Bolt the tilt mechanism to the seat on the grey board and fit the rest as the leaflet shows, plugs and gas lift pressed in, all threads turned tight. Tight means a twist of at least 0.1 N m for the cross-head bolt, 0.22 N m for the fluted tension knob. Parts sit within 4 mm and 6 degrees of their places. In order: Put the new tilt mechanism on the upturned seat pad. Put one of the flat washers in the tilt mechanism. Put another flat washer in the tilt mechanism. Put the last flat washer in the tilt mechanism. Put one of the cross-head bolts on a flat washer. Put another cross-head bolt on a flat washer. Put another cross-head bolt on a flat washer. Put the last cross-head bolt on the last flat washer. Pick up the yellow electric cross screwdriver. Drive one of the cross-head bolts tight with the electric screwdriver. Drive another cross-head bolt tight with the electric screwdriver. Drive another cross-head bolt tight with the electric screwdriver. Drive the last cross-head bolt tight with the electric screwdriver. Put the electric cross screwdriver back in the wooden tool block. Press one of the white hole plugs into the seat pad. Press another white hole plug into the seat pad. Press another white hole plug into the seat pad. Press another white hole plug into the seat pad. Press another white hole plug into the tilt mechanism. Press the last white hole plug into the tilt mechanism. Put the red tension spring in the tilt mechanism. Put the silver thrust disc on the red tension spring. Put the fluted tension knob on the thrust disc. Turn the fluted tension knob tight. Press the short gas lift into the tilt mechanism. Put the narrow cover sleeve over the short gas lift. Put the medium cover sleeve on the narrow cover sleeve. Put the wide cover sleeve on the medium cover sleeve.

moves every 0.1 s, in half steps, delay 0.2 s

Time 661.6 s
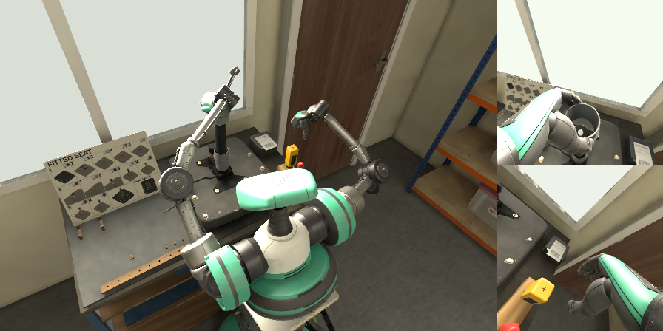C544 R564712526511599510461495592055t515512625i521582626m504582626r487583622l472585609e627713461 L475670508524580554591501458068t515494624i524411625m506410625r490457556l478459551e449665401

L500500500
L501510498
L499522497
L499534497
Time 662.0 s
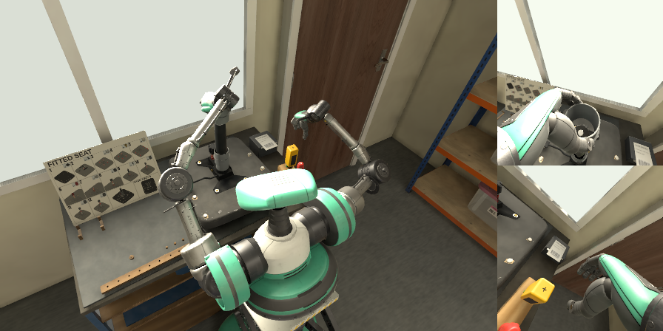C544 R564712526510599510461495592055t515512625i521582626m504582626r487583622l472585609e627713461 L475670509524580554591501458068t515494624i524411625m506410625r490457556l478459551e448665401

L500542500
L500558500
L500576500e472520496
L498584499e472520496
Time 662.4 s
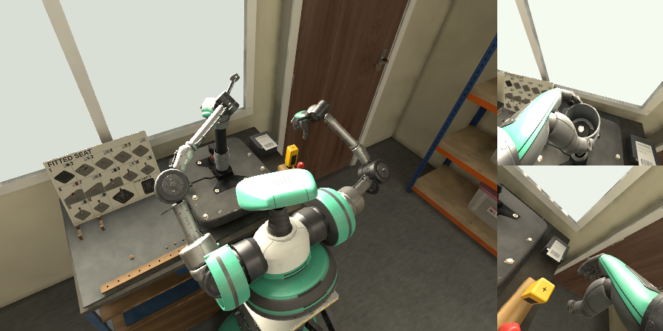C544 R564712526511599510461495592055t515512625i521582626m504582626r487583622l472585609e627713461 L475678508524580555591501458068t515494624i524411625m506410625r490457556l478459551e444668401

L501584498e475524500
L501582498e477526501
L500582500e483522502
L500566500e487518502
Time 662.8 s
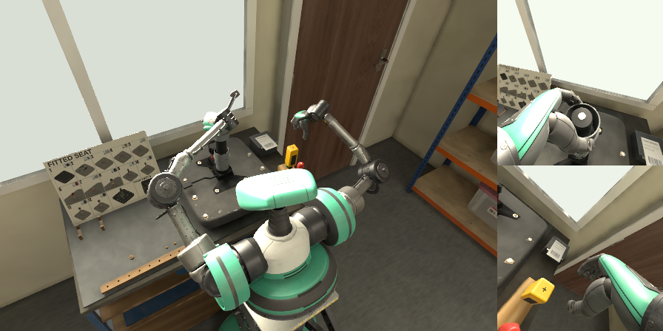C544 R564712526510599510461495592055t515512625i521582626m504582626r487583622l472585609e627713461 L475697508524580555591501458068t515494624i524411625m506410625r490457556l478459551e438674401

L501546498
L501524498
hold
hold
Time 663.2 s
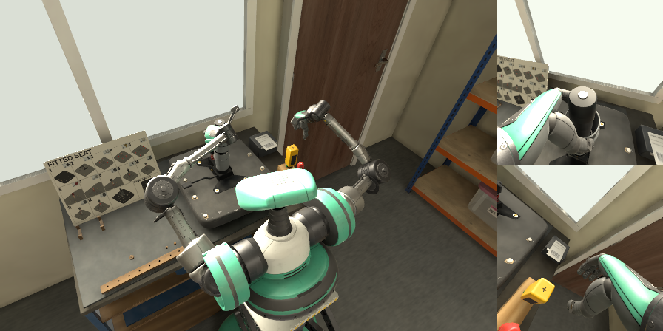C544 R564712526511599510461495592055t515512625i521582626m504582626r487583622l472585609e627714461 L474709508524580554591501458068t515494624i524411625m506410625r490457556l478459551e436677402

L498498499
hold
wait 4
L499502497
L501506498
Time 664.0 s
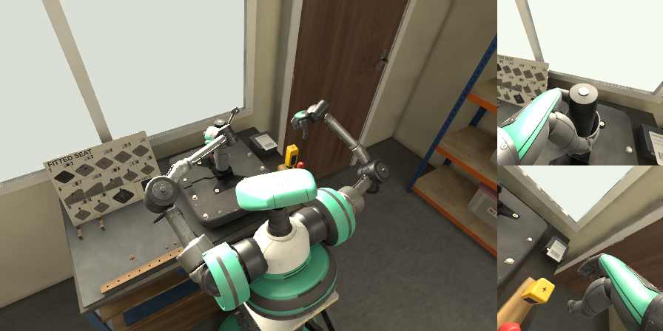C544 R564712526511599510461495592055t515512625i521582626m504582626r487583622l472585609e627714461 L474710508524580554591501458068t515494624i524411625m506410625r490457556l478459551e436677402

L501508498
L500508500
L498508499
L500508500
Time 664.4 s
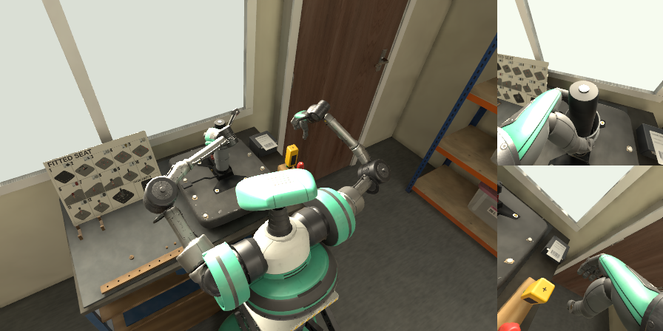C544 R564712526511599510461495592055t515512625i521582626m504582626r487583622l472585609e627714461 L474712508524580554591501458068t515494624i524411625m506410625r490457556l478459551e436677402

L500508500
L501508498
L501510498
L500510500
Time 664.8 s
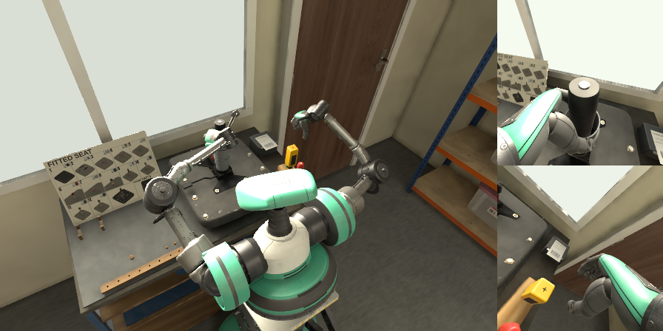C544 R564712526511599510461495592055t515512625i521582626m504582626r487583622l472585609e627714461 L474714508524580554591501458068t515494624i524411625m506410625r490457556l478459551e435678402

L500510500
L501510498
L501512498
L500510500
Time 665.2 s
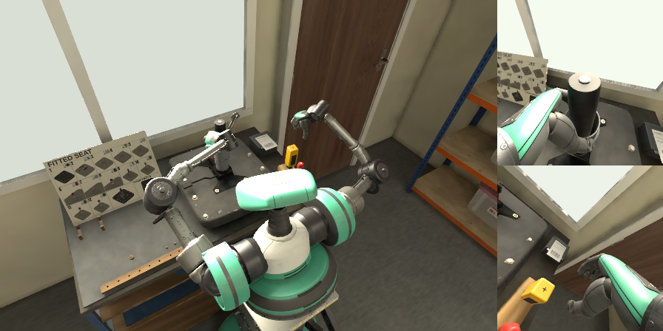C544 R564712526511599510461495592055t515512625i521582626m504582626r487583622l472585609e627714461 L474716508524580554591501458068t515494624i524411625m506410625r490457556l478459551e435679402

L500510500
L500510500
L500510500
L500510500
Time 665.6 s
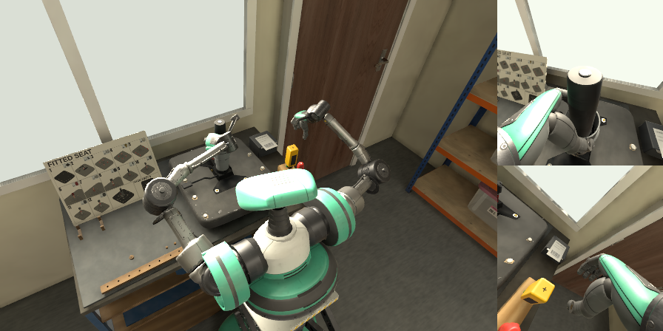C544 R564712526511599510461495592055t515512625i521582626m504582626r487583622l472585609e627714461 L474719508524580554591501458068t515494624i524411625m506410625r490457556l478459551e435680403

L501510498
hold
hold
L500498500
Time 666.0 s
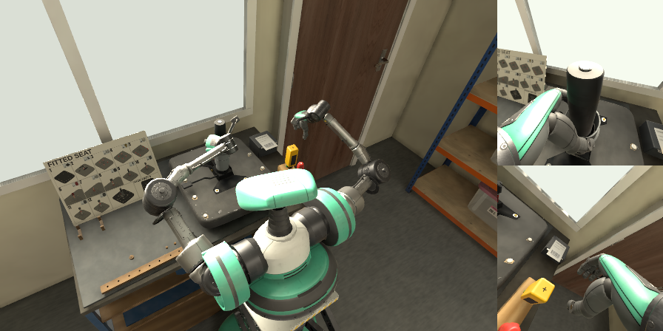C544 R564712525510599510461495592055t515512625i521582626m504582626r487583622l472585609e627714461 L474720508524580555591501458068t516494624i524411625m506410625r490457556l478459551e434681403

hold
L500500500
hold
hold
hold
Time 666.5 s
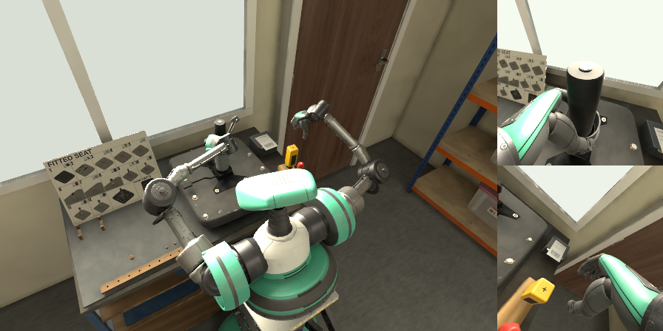C544 R564712526511599510461495592055t515512625i521582626m504582626r487583622l472585609e627714461 L474720508524580554591501458068t516494624i524411625m506410625r490457556l478459551e434681403

Lt500489500i500506500m500506500
L499498497t499500500i500501500m500501500
Lt500501500i500499500m500499500
Lt500501500i500498500m500498500
Lt500501500i500497500m500497500
L499498497t500502500i500497500m500497500
L493488480t500509500i500492500m500492500r500500503l500500502
L483476464m500494500r500501504l500501503
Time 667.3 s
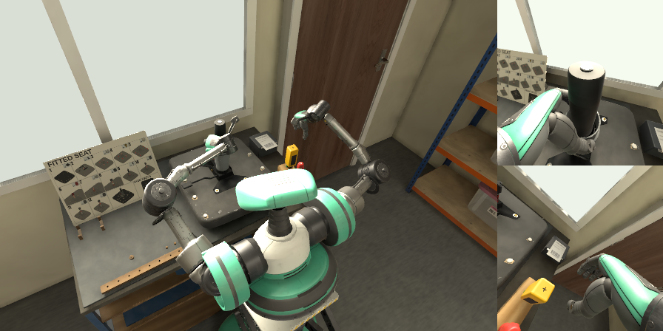C544 R564712526511599510461495592055t515512625i521582626m504582626r487583622l472585609e627714461 L474720508524580554591501458074t515497624i524408625m506407625r490457556l478459551e434681402

L478452453r500502507l501502506
L477434451l500501504
L479430447r500500504l500500503e478472449
L476432444r500500502l500500502e479474447
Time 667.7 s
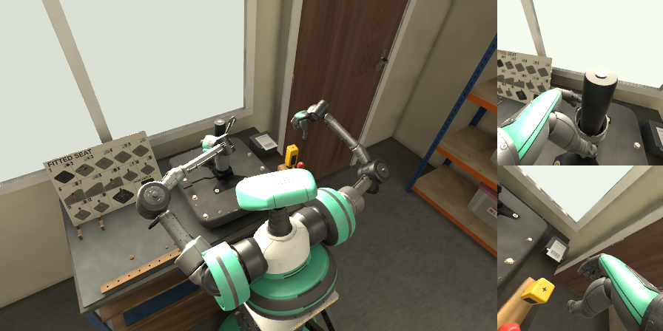C544 R564712526510599510461495592055t515512625i521582626m504582626r487583622l472585609e627714461 L471713500524580555591501458090t515505624i524401625m506401625r490459561l479460555e429678394

L471444436r500500502e473484442
L469462433l500500502e469494440
L473484442r500500502
L480500457l501500501
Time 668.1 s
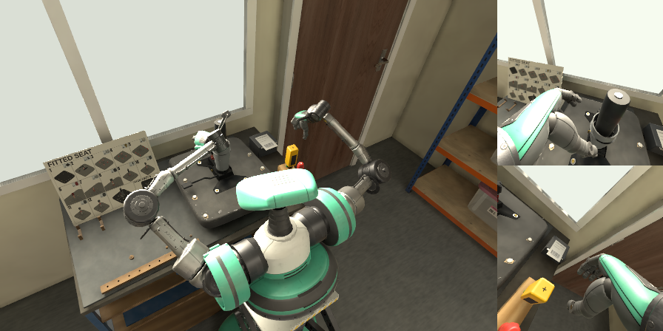C544 R564712526510599510461495592055t515512625i521582626m504582626r487583622l472585609e627713461 L464699485524580555591501458090t515506624i524401625m506401625r490459565l478460558e423674382

L491506479
L498502495
hold
hold
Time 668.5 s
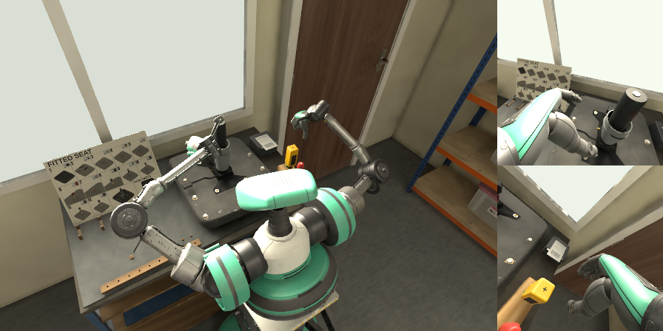C544 R564712526511599510461495592055t515512625i521582626m504582626r487583622l472585609e627713461 L461699480524580554591501458090t515506624i524401625m506401625r490459566l479460559e420675377

hold
hold
hold
hold
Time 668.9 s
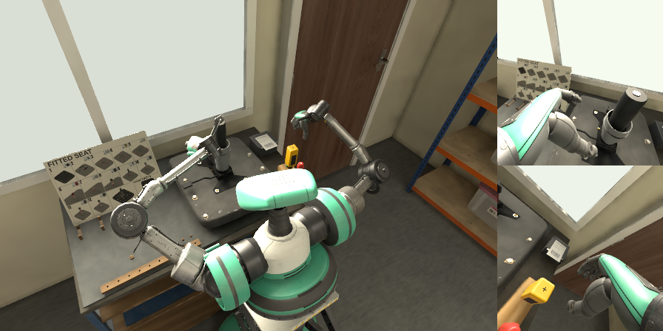C544 R564712526511599510461495592055t515512625i521582626m504582626r487583622l472585609e627713461 L462699480524580554591501458090t515506624i524401625m506401625r490459566l479460559e420675377

hold
hold
hold
hold
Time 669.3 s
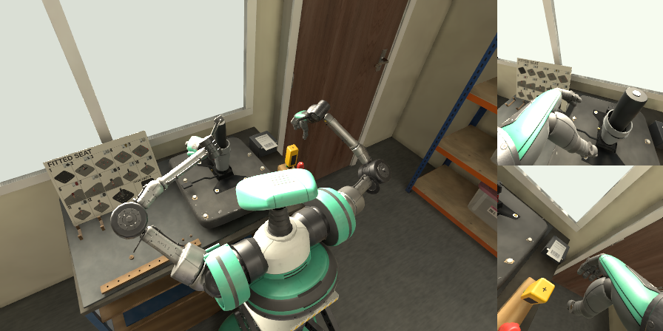C544 R564712526511599510461495592055t515512625i521582626m504582626r487583622l472585609e627713461 L462699480524580554591501458090t515506624i524401625m506401625r490459566l479460559e420675377

hold
hold
hold
hold
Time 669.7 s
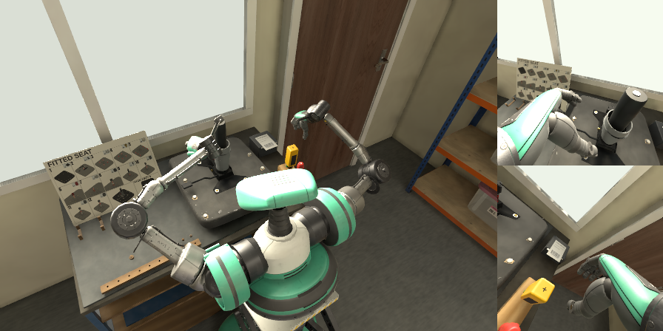C544 R564712526511599510461495592055t515512625i521582626m504582626r487583622l472585609e627713461 L462699480524580554591501458090t515506624i524401625m506401625r490459566l479460559e420675377

done
